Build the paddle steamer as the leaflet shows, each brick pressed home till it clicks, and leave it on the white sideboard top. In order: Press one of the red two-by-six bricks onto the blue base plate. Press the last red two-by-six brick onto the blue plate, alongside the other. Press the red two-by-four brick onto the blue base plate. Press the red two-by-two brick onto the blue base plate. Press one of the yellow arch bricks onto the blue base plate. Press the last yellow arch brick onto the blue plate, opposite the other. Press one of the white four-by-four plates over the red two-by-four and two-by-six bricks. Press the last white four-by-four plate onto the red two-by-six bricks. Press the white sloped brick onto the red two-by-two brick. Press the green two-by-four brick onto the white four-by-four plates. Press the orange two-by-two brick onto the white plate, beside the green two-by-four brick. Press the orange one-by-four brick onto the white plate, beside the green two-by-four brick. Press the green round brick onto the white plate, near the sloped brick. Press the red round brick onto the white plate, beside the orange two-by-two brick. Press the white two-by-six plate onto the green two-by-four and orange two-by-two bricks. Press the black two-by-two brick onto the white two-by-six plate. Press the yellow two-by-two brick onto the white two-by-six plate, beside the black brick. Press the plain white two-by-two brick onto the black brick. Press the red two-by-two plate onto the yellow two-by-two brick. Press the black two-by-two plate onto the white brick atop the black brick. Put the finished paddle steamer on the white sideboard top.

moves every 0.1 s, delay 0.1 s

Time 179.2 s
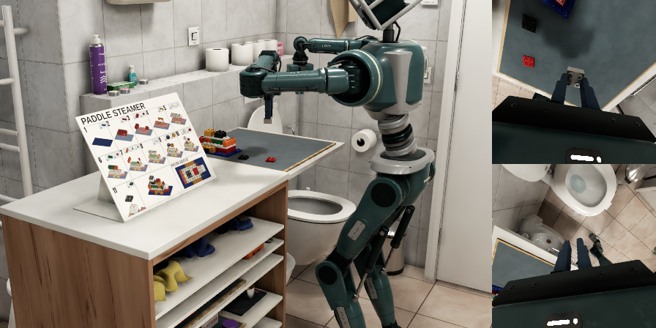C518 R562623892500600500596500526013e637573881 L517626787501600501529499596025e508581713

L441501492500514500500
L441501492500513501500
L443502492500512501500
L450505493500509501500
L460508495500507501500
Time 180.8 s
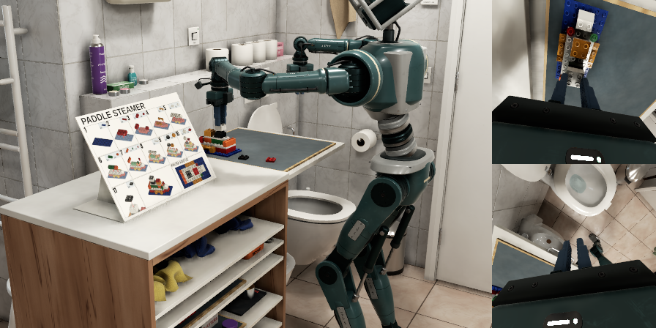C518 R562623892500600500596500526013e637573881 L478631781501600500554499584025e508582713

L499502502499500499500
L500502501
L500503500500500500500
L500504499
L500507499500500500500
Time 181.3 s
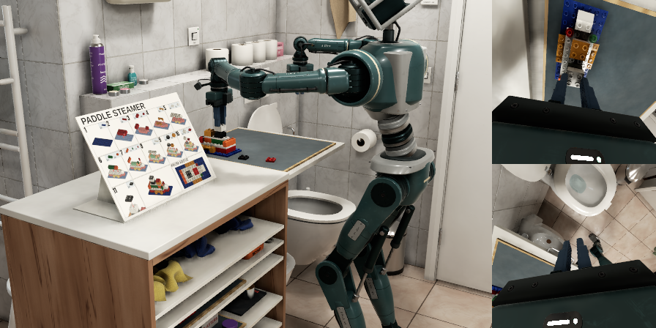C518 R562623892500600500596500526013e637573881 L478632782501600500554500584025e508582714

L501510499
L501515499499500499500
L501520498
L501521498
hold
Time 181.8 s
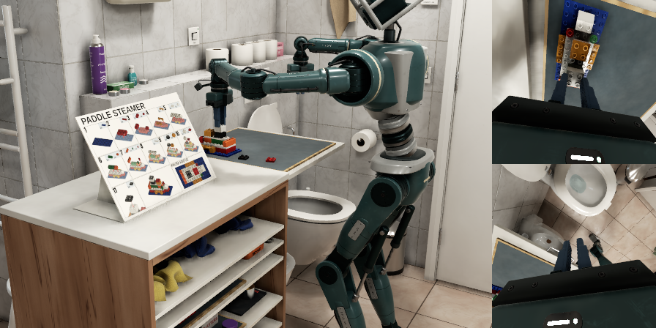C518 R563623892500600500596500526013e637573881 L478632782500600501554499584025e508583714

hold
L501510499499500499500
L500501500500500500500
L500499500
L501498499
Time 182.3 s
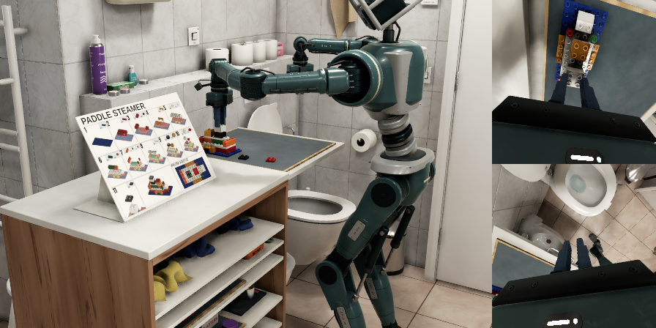C518 R562623892500600500596500526013e637573881 L478632782500600501554499584025e508582714

hold
hold
L499502500
L500503500
hold
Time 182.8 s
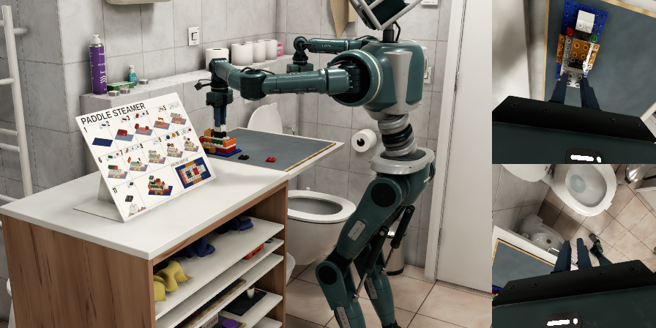C518 R562623892500600500596500526013e637573881 L478633782500600501554499584025e508582713

hold
L500501499
L500502499
L500506499
L500511499499500499500
L500515499
L501517498
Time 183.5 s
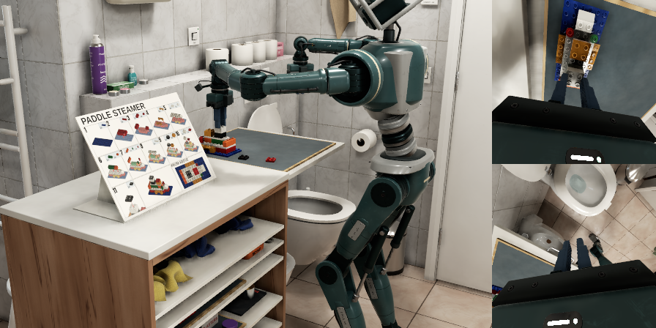C518 R563623892500600500596500526013e637573881 L478634782500600501554499584025e508583713

L501517498
hold
hold
L500509499499500499500e500500500
L500502500500500500500e500497498
L500500500e500498498
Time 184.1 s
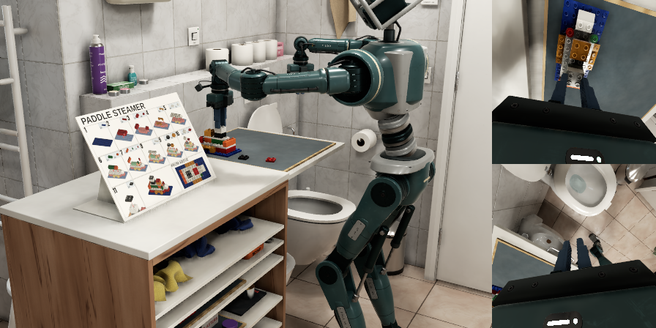C518 R563623892500600500596500526013e637572881 L478634782500600501554499584025e508582713

L500500500500500500510e500498499
L500500500500500500504e500499500
hold
hold
hold
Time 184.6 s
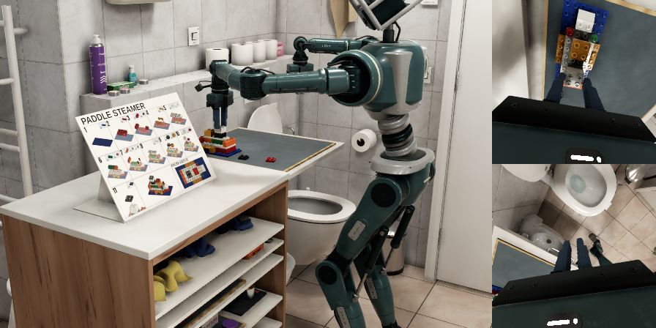C518 R562623892500600500596500526013e637573881 L478634782500600501554499584035e508582713

hold
hold
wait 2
L504494498500499500500
L510488493
L526487483500496500500
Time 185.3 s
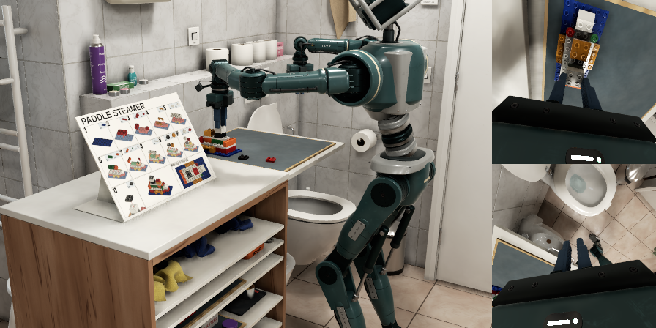C518 R562623892500600500596500526013e637573881 L479632781500600501553499584029e508581711

L543491472500494500500
L554496465500492500500
L557500463499490499500
L557504464499489499500
L556511464499489499500
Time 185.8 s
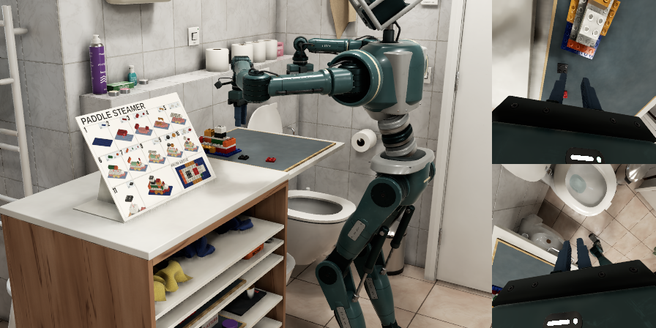C518 R562623892500600500596500526013e637573881 L503629766499600501542500591029e512581690

L549526468500489499500
L540540474500490498500
L526547484499492498500e507510486
L515544492500495499500
L506532497500497500500
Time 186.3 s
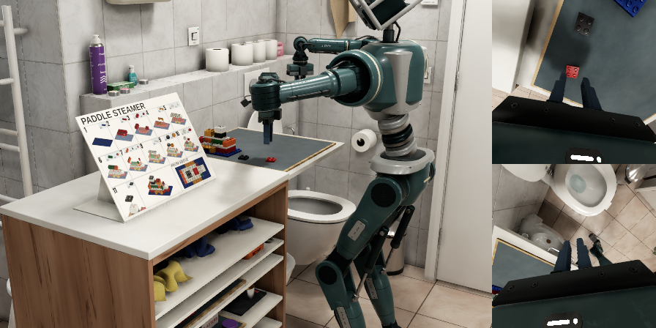C518 R562623892500600500596500526013e637573881 L523646753500600500526500597029e517586679

L502520498500498500500
L500509500
hold
hold
L500500500
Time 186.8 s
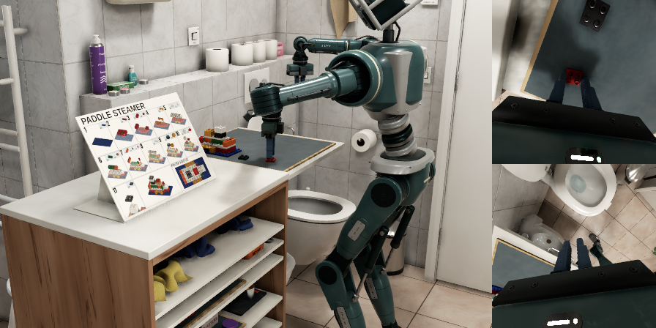C518 R562623892500600500596500526013e637573881 L524653752500600500524500597029e517588679

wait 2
L501502500
L502504499500501500500
L502507499
L500508500
hold
L500502500
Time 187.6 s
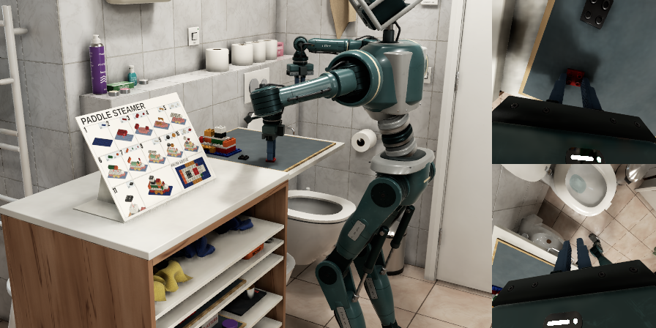C518 R562623892500600500596500526013e637573881 L524656752500600500525500597029e517589679

L500501500500500500471
hold
hold
hold
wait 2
L500492500
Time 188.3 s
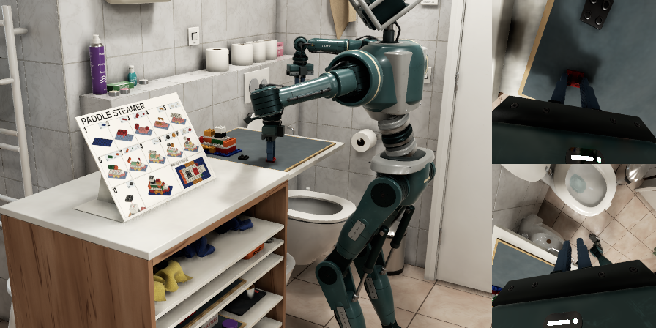C518 R563623892500600500596500526013e637573881 L524656752499600500525500597025e517589679

L500480500
L497463501500502500500
L494450503500504500500
L485444509500505500500
L475447516499506500500
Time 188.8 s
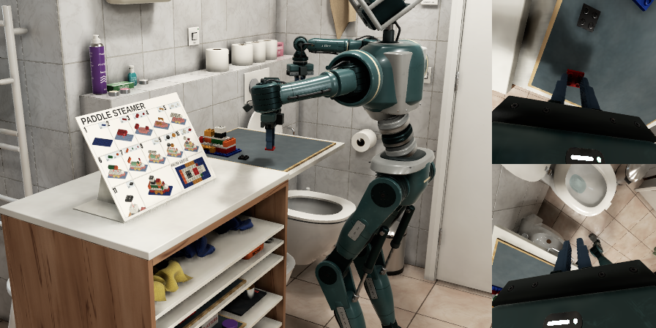C518 R563623892500600500596500526013e637573881 L523639753499600501528500596025e516583679

L463459525499507499500
L454474531500508499500e486489533
L448488534500508500500
L445495535500508501500
L445500535500508501500
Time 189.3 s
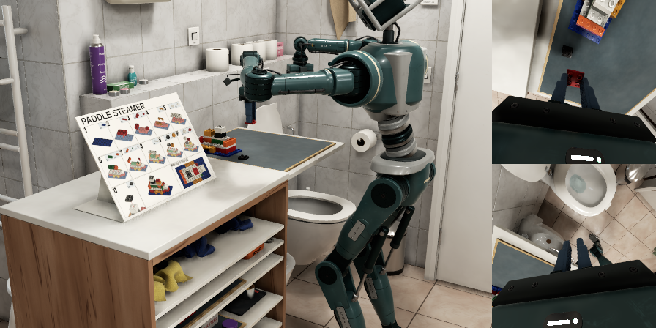C518 R563623892500600500596500526013e637573881 L501623767501600500541500591025e510579697

L445502535501508501500
L444505535501507501500
L447510534500506501500
L458518527500505501500
L471525518500504502500
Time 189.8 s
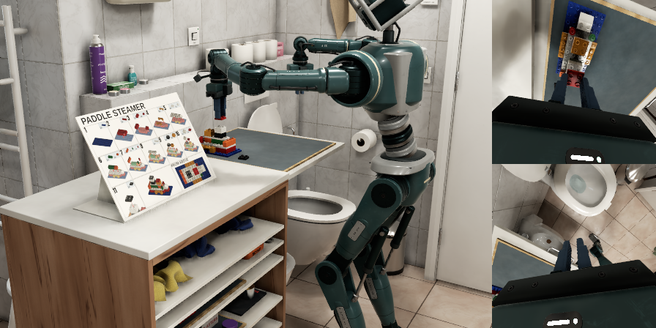C518 R562623892500600500596500526013e637573881 L474626785503600500552499586025e509579722

L484524508
L494519502
L499511500
L500505500500500500500
hold
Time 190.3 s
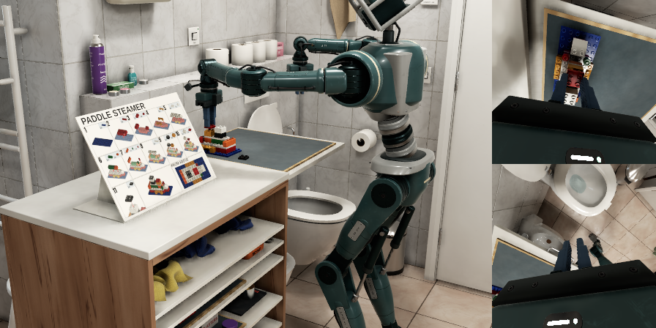C518 R562623892500600500596500526013e637573881 L468634788501600500554500584025e509582726

hold
L500502500
L500503500
L500504500
L500504500
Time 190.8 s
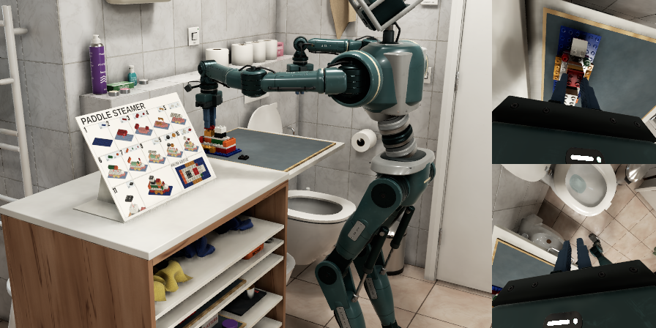C518 R562623892500600500596500526013e637573881 L468635788501600500554499584025e509583726

L500507499
L500511499
L501516499500500499500
L501518498499500498500
L501518498
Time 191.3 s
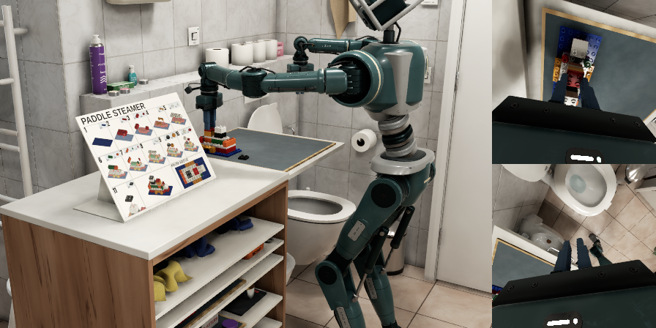C518 R563623892500600500596500526013e637573881 L468637788500600501554499584025e509583726

hold
hold
L501510499499500499500
L500502500500500500500
L500501500
L500501500500500500510
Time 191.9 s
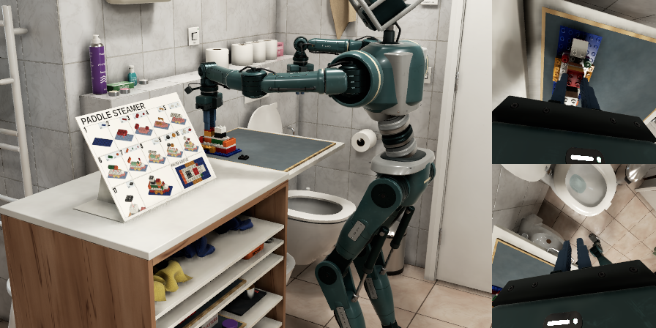C518 R563623892500600500596500526013e637573881 L468637788501600501554499584025e509583726

L500501500500500500504
L500501500
hold
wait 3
L500492500500499500500
L503482498500496500500
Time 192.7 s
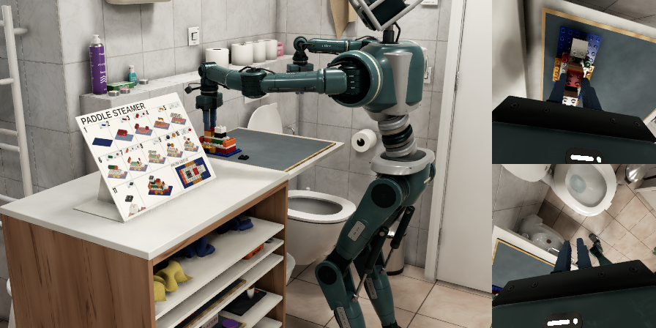C518 R563623892500600500596500526013e637573881 L468637788501600500554499584029e509583726

L513475488500484500500
L525476476500471500500
L533483469500461500500
L537492467500457500500
L537500467500455499500
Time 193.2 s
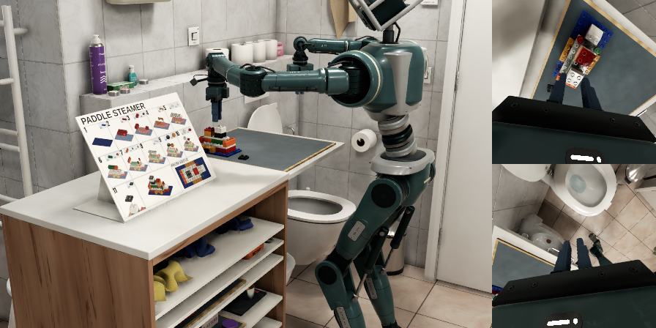C518 R562623892500600500596500526013e637573881 L479626779499600501513499599029e508580707

L535505468500454499500
L533513470499453499500e508504463
L530522473499454499500e509506467
L525534479500455499500e508508475
L519542484500457499500
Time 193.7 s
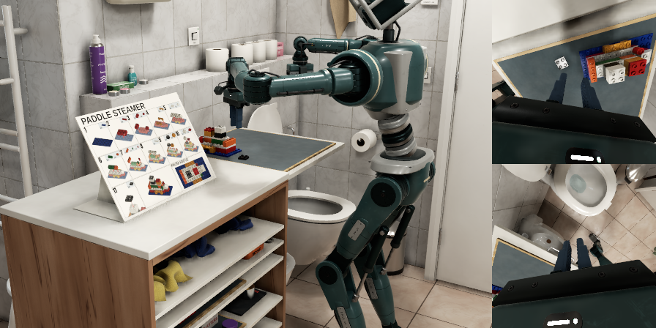C518 R562623892500600500596500526013e637572881 L496633763499600500436499577029e512583689

L512543490500464499500
L506539494500472500500
L502530498500484500500
L500519500
L500509500500499500500
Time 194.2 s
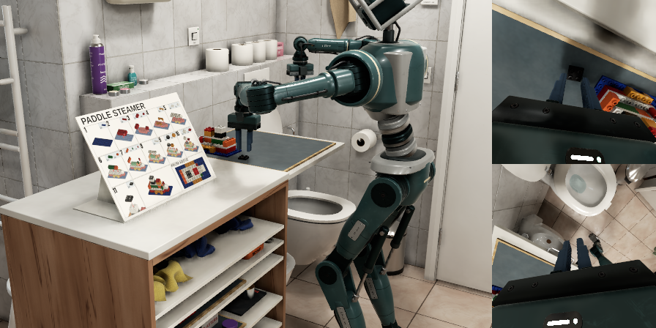C518 R562623892500600500596500526013e637573881 L500652760500600500407500537029e514589687

L500504500
hold
hold
hold
L499502501
L498504501
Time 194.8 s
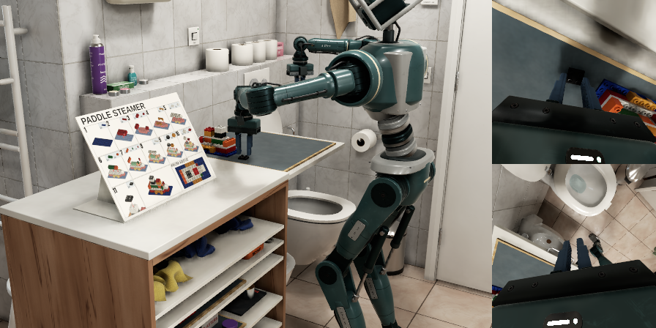C518 R562623892500600500596500526013e637573881 L500654760500600500407500537029e514589687

L499505500
L500504500
L500505500
L500505500
L500504499
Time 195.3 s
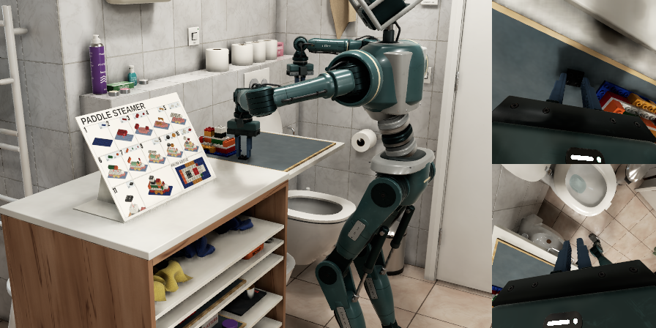C518 R563623892500600500596500526013e637573881 L500656760500600500407500537029e514590687

L500503499500500500471
hold
hold
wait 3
L500492500
L500480500500501500500
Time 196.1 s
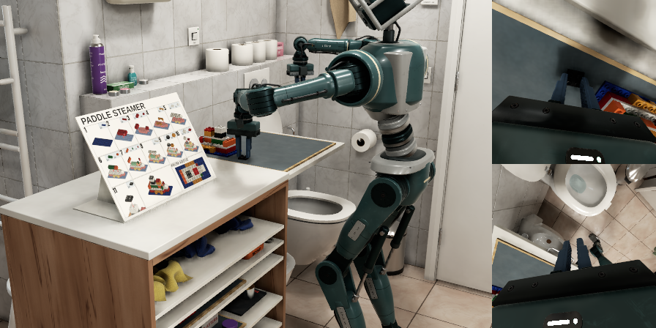C518 R563623892500600500596500526013e637573881 L500656760500600500407500537025e514590687

L497460503500503500500
L495447505500505500500
L488441512500507500500
L480446521500508500500
L469462533500508500500
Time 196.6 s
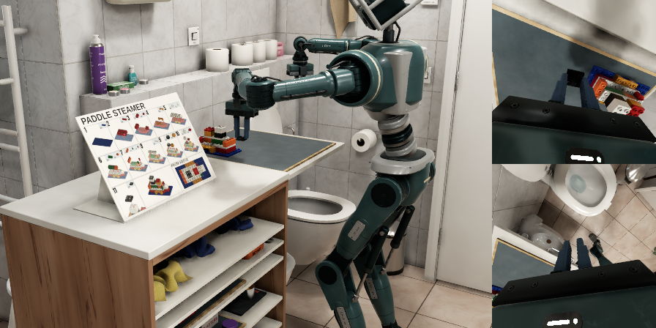C518 R563623892500600500596500526013e637573881 L496632763500600501410499544025e511582692

L461482540500507500500
L462498539499506500500e493494548
L468506533500505501500
L480511520
L491513508
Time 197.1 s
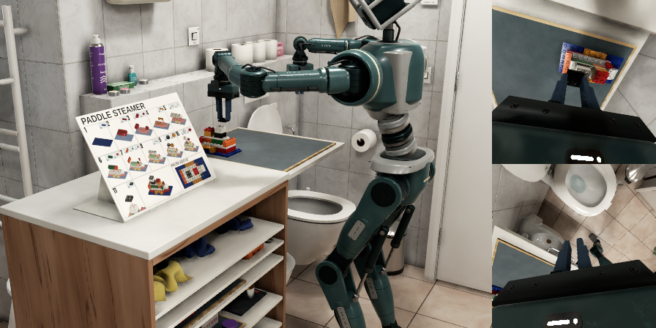C518 R562623892500600500596500526013e637572881 L479626781501600500416501554025e508580714

L497510501
L500505500500500500500
L500502500
hold
hold
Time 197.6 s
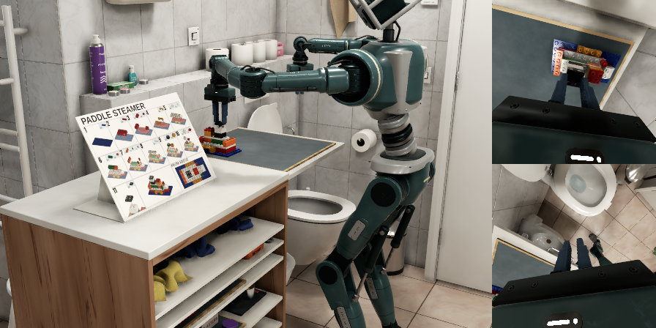C518 R563623892500600500596500526013e637572881 L478629782500600500416500554025e508581714

hold
L500502499
L500504499
L500504499
L500504500
L500507500
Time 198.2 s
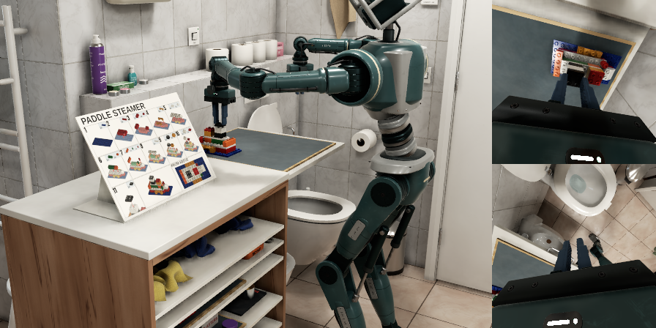C518 R562623892500600500596500526013e637572881 L478631782500600500416500554025e508582714

L500512499
L500516499499500499500
L501521499
hold
hold
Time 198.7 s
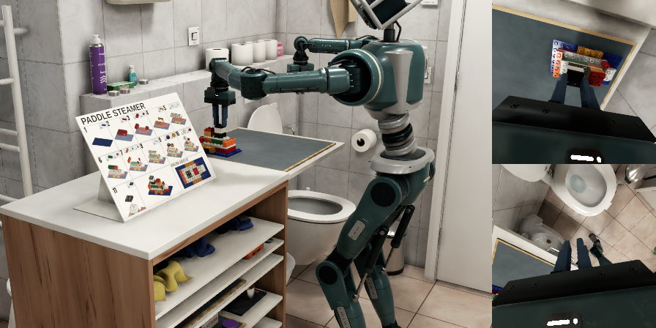C518 R563623892500600500596500526013e637572881 L478632782500600501416499554025e508582714

hold
L500509499499500499500
L500502500500500500500
L500500500
L500500500500500500523
hold
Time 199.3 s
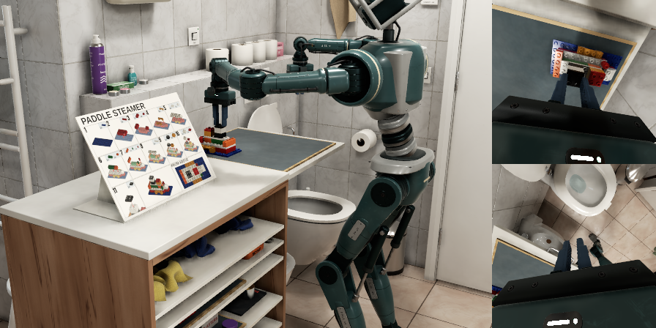C518 R562623892500600500596500526013e637572881 L478632782500600501416500554025e508582713

hold
hold
hold
hold
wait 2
L500495500500497500500
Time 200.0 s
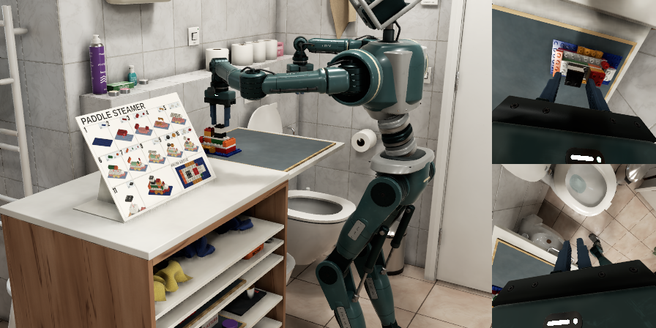C518 R562623892500600500596500526013e637572881 L478632782500600501416499554048e508582713

L500491500500491500500
L499489501500479500500
L498490502500467500500
L496492503500460500500
L495494503500458500500
